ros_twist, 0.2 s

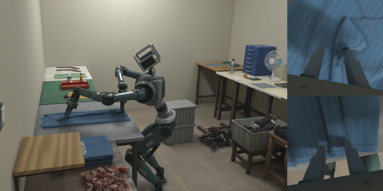R 246 143 838, 2 -3 -100, 44 -90 3, 31. L 635 391 848, 35 35 -87, 70 -71 -1, 35. Base. Camera -256 2297 1639, 14 -95 -29, -99 -15 2

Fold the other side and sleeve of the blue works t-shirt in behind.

right_twist: {linear: {x: 0.011, y: -0.028, z: 0.051}, angular: {x: 0.12, y: 0.08, z: -0.01}}
right_gripper: {position: 0.026}
left_twist: {linear: {x: 0.045, y: -0.038, z: 0.073}, angular: {x: -0.11, y: 0.10, z: -0.34}}
left_gripper: {position: 0.028}
cmd_vel: {linear: {x: 0.000, y: 0.000}, angular: {z: 0.00}}
